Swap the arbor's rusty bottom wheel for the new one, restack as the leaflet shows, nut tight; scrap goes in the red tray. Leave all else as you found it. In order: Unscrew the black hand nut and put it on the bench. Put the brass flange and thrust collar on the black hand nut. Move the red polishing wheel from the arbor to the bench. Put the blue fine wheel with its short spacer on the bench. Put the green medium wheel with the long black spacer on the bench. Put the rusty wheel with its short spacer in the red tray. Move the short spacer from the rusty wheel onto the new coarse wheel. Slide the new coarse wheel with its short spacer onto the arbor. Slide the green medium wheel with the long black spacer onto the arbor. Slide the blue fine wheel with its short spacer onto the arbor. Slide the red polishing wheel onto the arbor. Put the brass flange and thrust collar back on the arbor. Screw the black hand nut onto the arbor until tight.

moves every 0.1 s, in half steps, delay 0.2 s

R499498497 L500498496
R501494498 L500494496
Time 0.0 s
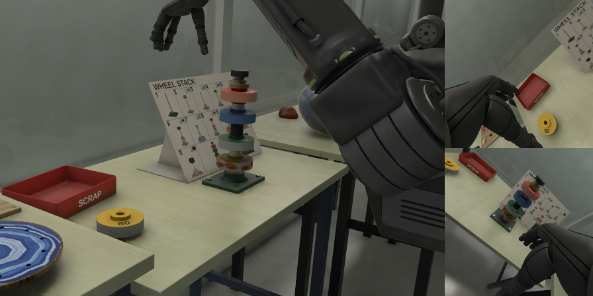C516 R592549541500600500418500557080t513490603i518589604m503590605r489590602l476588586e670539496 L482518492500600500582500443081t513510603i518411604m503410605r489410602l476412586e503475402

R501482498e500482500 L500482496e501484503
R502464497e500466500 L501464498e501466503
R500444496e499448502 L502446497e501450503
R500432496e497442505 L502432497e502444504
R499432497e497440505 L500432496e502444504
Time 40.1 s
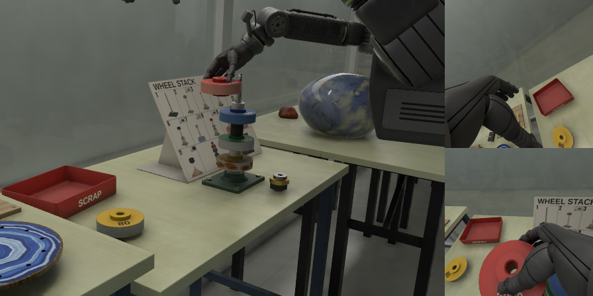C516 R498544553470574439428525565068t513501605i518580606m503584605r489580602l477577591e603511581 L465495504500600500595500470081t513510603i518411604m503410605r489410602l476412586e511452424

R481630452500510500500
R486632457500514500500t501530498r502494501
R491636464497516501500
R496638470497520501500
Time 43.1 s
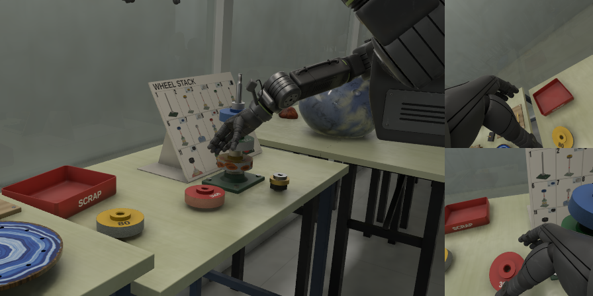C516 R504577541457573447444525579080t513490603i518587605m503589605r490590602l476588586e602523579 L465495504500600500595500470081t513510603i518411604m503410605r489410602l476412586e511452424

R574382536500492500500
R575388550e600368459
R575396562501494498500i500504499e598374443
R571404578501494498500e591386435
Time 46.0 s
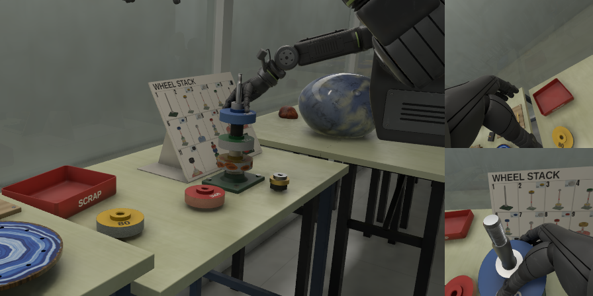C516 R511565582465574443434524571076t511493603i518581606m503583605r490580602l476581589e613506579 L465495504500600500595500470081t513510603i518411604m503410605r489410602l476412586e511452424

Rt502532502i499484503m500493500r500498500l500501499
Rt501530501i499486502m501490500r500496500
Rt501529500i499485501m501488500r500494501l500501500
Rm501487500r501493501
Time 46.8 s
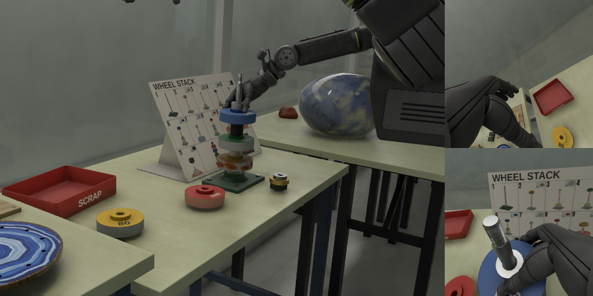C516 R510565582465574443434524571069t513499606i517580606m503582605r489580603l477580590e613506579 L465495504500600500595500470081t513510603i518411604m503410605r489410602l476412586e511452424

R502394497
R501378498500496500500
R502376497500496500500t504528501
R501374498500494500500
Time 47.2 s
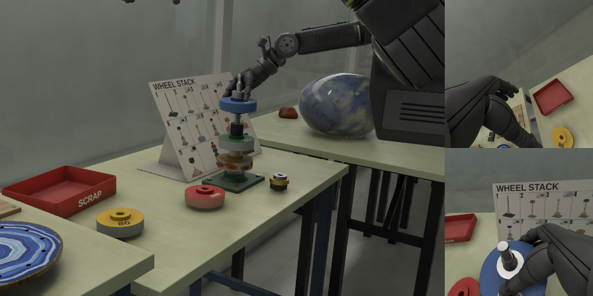C516 R510555582466574442433524570069t510499606i517580606m503583605r489580602l477580590e615504579 L465495504500600500595500470081t513510603i518411604m503410605r489410602l476412586e511452424

R504388498
R502412497500496500500
R502442497
R502468497
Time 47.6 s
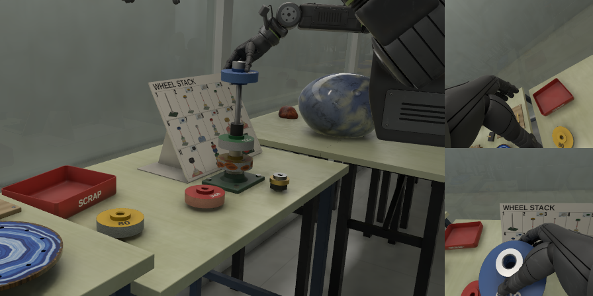C516 R510535582467574442432524569069t512499606i517580606m503583605r489580602l477580590e616501578 L465495504500600500595500470081t513510603i518411604m503410605r489410602l476412586e511452424

Rt500528500r501494500
hold
hold
hold
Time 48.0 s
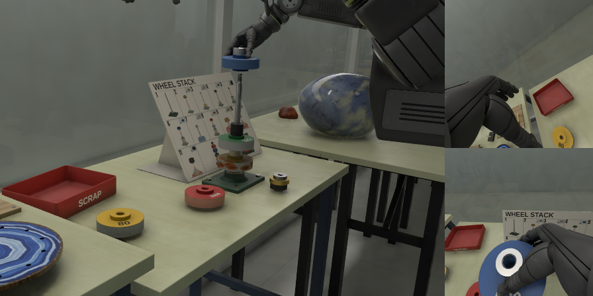C516 R510529582468574441431524568069t513499606i517580606m503583605r489580602l477580590e615502578 L465495504500600500595500470081t513510603i518411604m503410605r489410602l476412586e511452424

R501496498
hold
Re494510503
hold
hold
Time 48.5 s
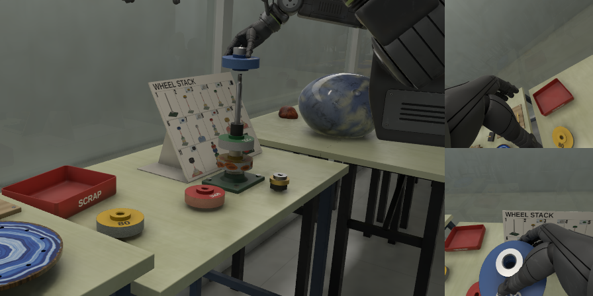C516 R510528582468574441431524568069t512499606i517580606m503583605r489580602l477580590e615502578 L465495504500600500595500470081t513510603i518411604m503410605r489410602l476412586e511452424

Rt500527501r501493501e498504503
Re498504503
Re498504503
Re498504503
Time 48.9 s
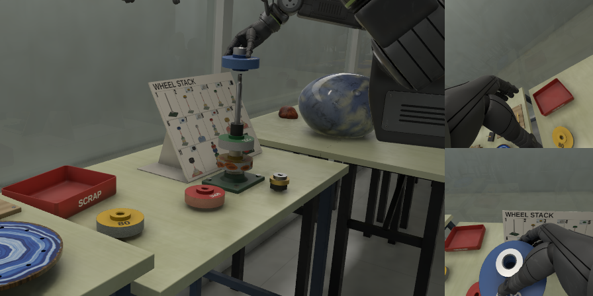C516 R510528582468574441431524568070t512499606i517580606m503583605r489580602l477580590e615502578 L465495504500600500595500470081t513510603i518411604m503410605r489410602l476412586e511453424

R512492500t501527501r502494500e504502500
R527486509e516516496 Le500502504
R555482520500502500500e540516491
R586482536499504502500e565518480
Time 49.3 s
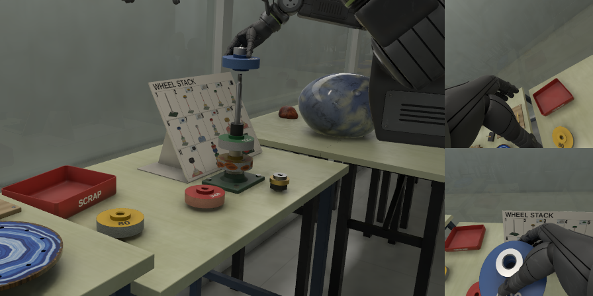C516 R511528582468574441431524568070t511499606i517580606m503583605r489580602l477580590e615503578 L465496504500600500595500470081t513510603i518411604m503410605r489410602l476412586e511453424

R613498545499508502500e587518469
R623526548497510501500e595518460
R619554546498512499500e592518454 Le500504504
R609580540498514499500e581514452
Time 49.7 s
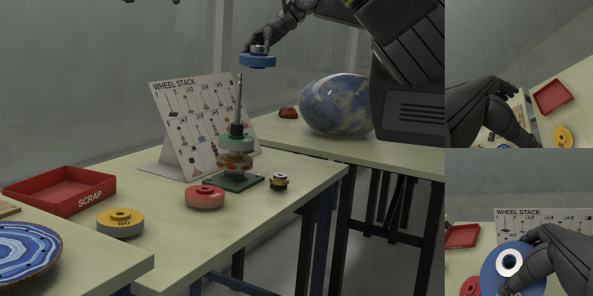C516 R524527588466574442433524570070t511499606i517580606m503583605r489580602l477580590e624505575 L465495504500600500595500469081t513510603i518411604m503410605r489410602l476412586e511452424

R596598535498518499500e571514453
R586612531500520500500
R579620527500522500500t501526501
R573624526500524500500
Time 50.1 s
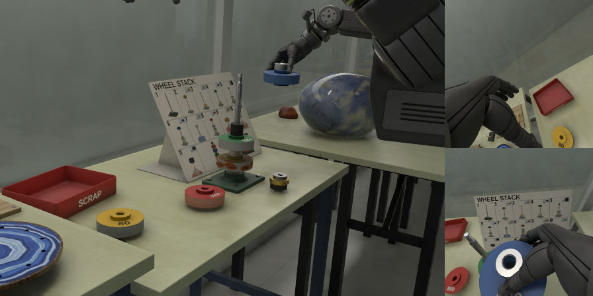C516 R541541595461573444439525575070t511499606i517580606m503583605r489580602l477580590e639507568 L465495504500600500595500470081t513510603i518411604m503410605r489410602l476412586e511452424

R570626527500526500500
R567626527498530499500
R565628528498532499500e511518488
R563628532500534500500e503526495
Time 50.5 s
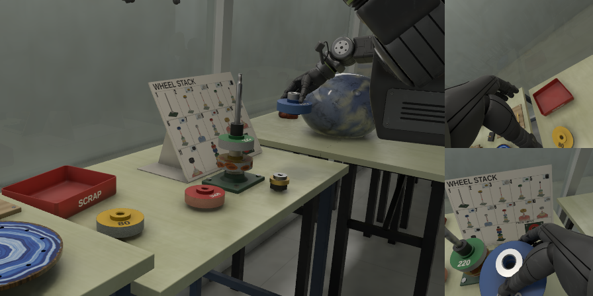C516 R553562600453573450450525583070t511499606i517580606m503583605r489580602l477580590e646509562 L465495504500600500595500470081t513510603i518411604m503410605r489410602l476412586e511452424

R558630531500536500500e494526503
R553632528501538498500e484522512
R543628522501538498500e471520522
R529620514501534498500t502525501m500488500r501493501e459518532
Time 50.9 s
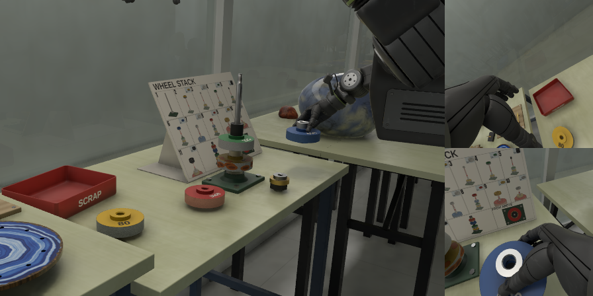C516 R562584606444572459466525591070t511499606i517579606m503583605r489580602l477580590e647513560 L465495504500600500595500470081t513510603i518411604m503410605r489410602l476412586e511452424

R520598514502528497500e444504544
R510568506501518498500e432480550
R504542500500506500500e425464554
R500524496r501495500e435470545
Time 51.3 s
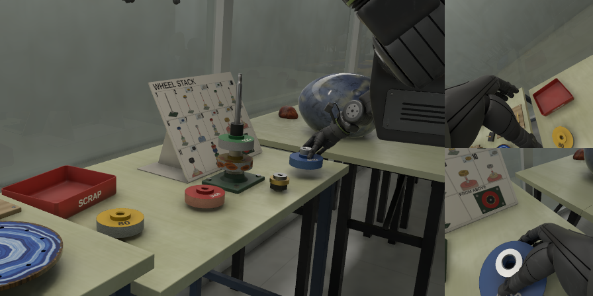C516 R567604609438573470484525595070t512499606i517579606m503582606r489580603l477580590e642516564 L465495504500600500595500470081t513510603i518411604m503410605r489410602l476412586e511452424

Re456484528
hold
hold
hold
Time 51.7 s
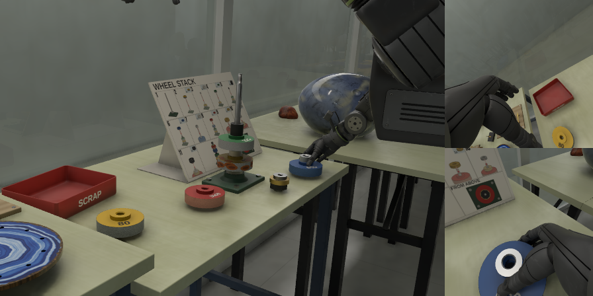C516 R567608610437572471485525596070t513498606i517579606m503582606r489580602l477580590e633512571 L465495504500600500595500470081t513510603i518411604m503410605r489410602l476412586e511452424

hold
Rt500519501i500491501m500492500
Rt500506501i500497500m500497500r500499500
Rt500499500i500501500m500501500r500501500
R499494495i500502500m500502500r500502500l500501499e493492505
R503480495500498500500t500499500m500502500r500503500l500502499
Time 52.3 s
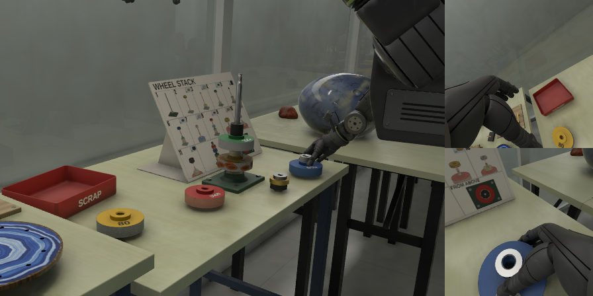C516 R567608610437572471485525596071t512497605i518579606m503582606r490579602l477580590e632511572 L465495504500600500595500470081t513510603i518411604m503410605r489410602l476412586e511452424

R507460500500496500500t500499500i500502500m500502500r500503500l500503499
R510440503502488501500i500503499m500503500r500503500l500503499
R507426504502478501500t500498499i500504499m500505500r500505500l500504498
R498418503500470500500t500496499i500504499r500505500l500504498
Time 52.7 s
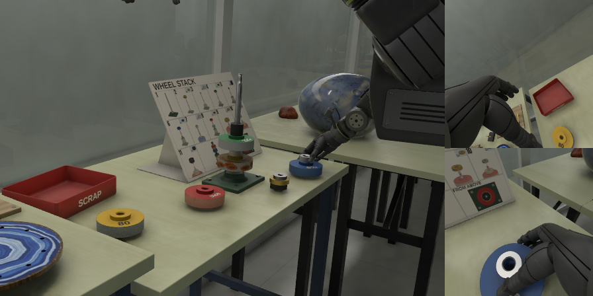C516 R568605610438572470484525595076t512495605i518583606m503585606r489583602l476583588e633509571 L465496504500600500595500470081t513510603i518411604m503410605r489410602l476412586e511452424

R469410501500464500500t500496499i500505499m501502500r500505500l500504498
R441402498500460500500t500496499i500504499
R413404491501458498500
R396414484501460498500
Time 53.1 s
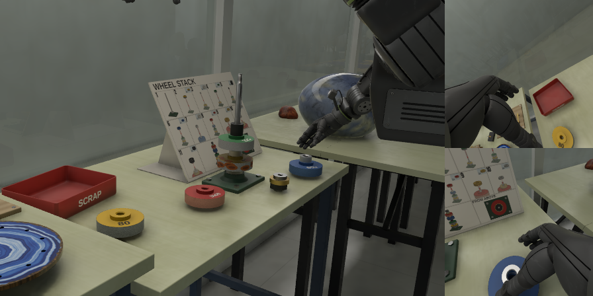C516 R566591611443573461469524592080t512491604i518586605m503589606r489589602l476587586e630497572 L465495504500600500595500470081t513510603i518411604m503410605r489410602l476412586e511452424

R384430472501464498500
R379446462500468500500
R378462448500472500500
R379474437502476501500
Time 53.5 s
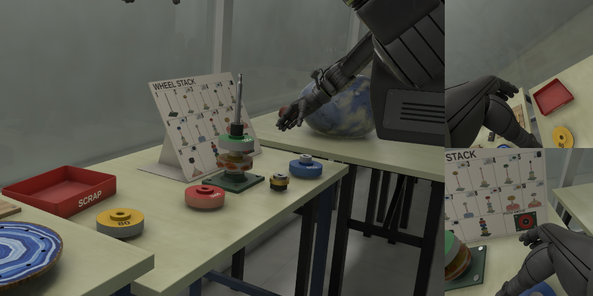C516 R550578608454574450450524583080t512490603i518589604m504589606r489590602l476588586e621488574 L465495504500600500595500470081t513510603i518411604m503410605r489410602l476412586e511452424

R382482425502480501500e427494513
R386488418502482501500e420490511
R390496415502486501500e416494509
R397508415e419506508
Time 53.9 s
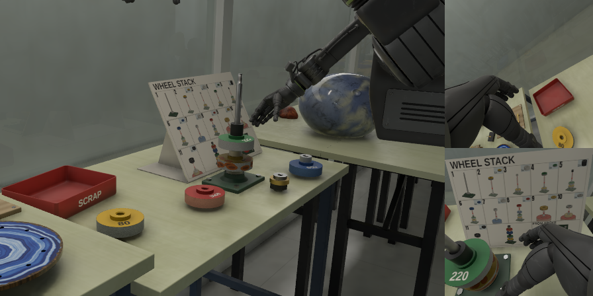C516 R530574598462574445439524575080t512490603i518589604m504589606r489590602l476588586e610486577 L465495504500600500595500470081t513510603i518411604m503410605r489410602l476412586e511452424

R417528429
R440546444499498502500
R464552466
R483548481
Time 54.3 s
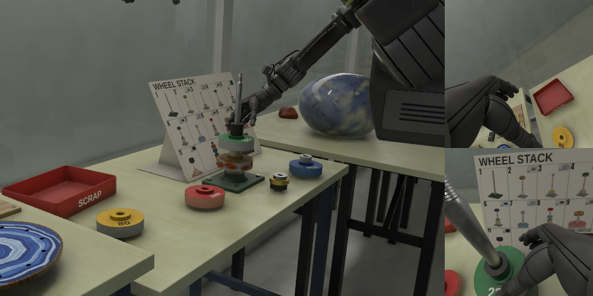C516 R514576585465575443435524572080t512490603i518589604m504589606r489590602l476588586e597485578 L465495504500600500595500470081t513510603i518411604m503410605r489410602l476412586e511452424

R495530493
hold
hold
hold
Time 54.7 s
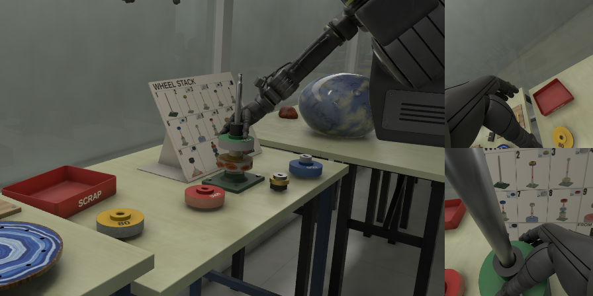C516 R510584582465574443434524571080t512490603i518589604m504589606r489590602l476588586e593493580 L465495504500600500595500470081t513510603i518411604m503410605r489410602l476412586e511452424

hold
Ri500498501r500499500
Rt500506501i500492501m500494500r500494500l500496502
Rt500511501i500487501m500489500r500488500l500491504
Rt500511501m500489500r500489500
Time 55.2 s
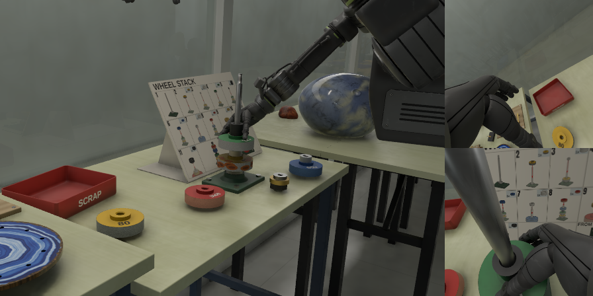C516 R510584582465574443435524572080t512490603i518588604m504589606r489590602l476588586e593494580 L465495504500600500595500470081t513510603i518411604m503410605r489410602l476412586e511452424

Rt500510500i500506498r500490500l500495503
Rt500513502i500501501m500499500r500501500l500500501
Rt500526501i499493502m500495500r501500500
Rt500534499i499484503m500491500r501498500
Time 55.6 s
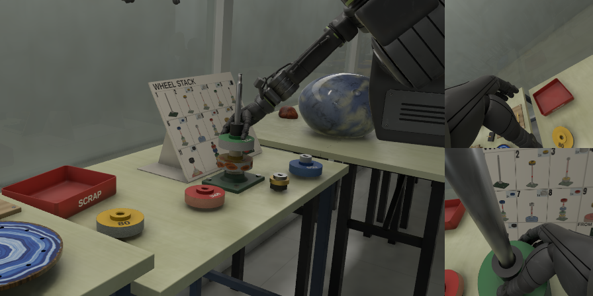C516 R510584582465574443435524572072t513497604i518580606m504582605r489578602l476579590e593494580 L465495504500600500595500470081t513510603i518411604m503410605r489410602l476412586e511452424

Rm500489500r501495500
Rt499532497i500486501m500488499
Rm500488500r501494500
R499486497
